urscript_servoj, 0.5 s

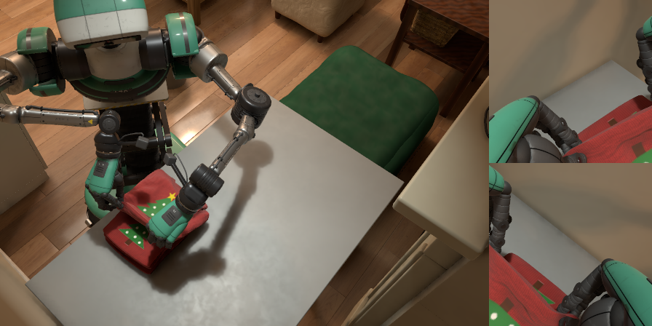R joints 134 29 -105 117 71 -90 128, 529 -41 910, 17 16 -97, 80 -60 4, 1, tips 13 38 124, 22 51 126, 3 56 126, -12 45 120, -28 49 110. L joints 99 32 -67 74 101 -70 -15, 637 50 914, -13 -19 -97, -55 83 -8, 2, tips 19 -36 124, 22 -53 126, 6 -52 126, -12 -48 122, -28 -49 109. Torso joints 127. Base. Camera 1144 99 1952, -54 17 -83, 23 97 5
servoj([2.3397, 0.5073, -1.8307, 2.0372, 1.2449, -1.5784, 2.2283]) # right
rq_move(253) # right
set_thumb([0.013, 0.038, 0.124]) # right
set_index([0.022, 0.051, 0.126]) # right
set_middle([0.003, 0.056, 0.126]) # right
set_ring([-0.012, 0.045, 0.120]) # right
set_little([-0.028, 0.049, 0.110]) # right
servoj([1.7285, 0.5665, -1.1611, 1.2922, 1.7616, -1.2143, -0.2619]) # left
rq_move(250) # left
set_thumb([0.019, -0.036, 0.124]) # left
set_index([0.022, -0.053, 0.126]) # left
set_middle([0.006, -0.052, 0.126]) # left
set_ring([-0.012, -0.048, 0.122]) # left
set_little([-0.028, -0.049, 0.109]) # left
set_torso([0.127])
set_base([0.000, 0.000, 0.0000])

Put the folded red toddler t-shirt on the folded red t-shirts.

servoj([2.2998, 0.5478, -1.8676, 2.0217, 1.1939, -1.5414, 2.2228]) # right
rq_move(255) # right
set_thumb([0.020, 0.073, 0.106]) # right
set_index([0.019, 0.028, 0.114]) # right
set_middle([0.004, 0.045, 0.121]) # right
set_ring([-0.012, 0.044, 0.119]) # right
set_little([-0.028, 0.049, 0.109]) # right
servoj([1.7216, 0.4726, -1.1806, 1.1744, 1.7374, -1.2014, -0.2916]) # left
rq_move(255) # left
set_thumb([0.020, -0.073, 0.105]) # left
set_index([0.019, -0.030, 0.115]) # left
set_middle([0.005, -0.041, 0.120]) # left
set_ring([-0.012, -0.047, 0.122]) # left
set_little([-0.027, -0.049, 0.109]) # left
set_base([0.000, 0.000, -0.0003])
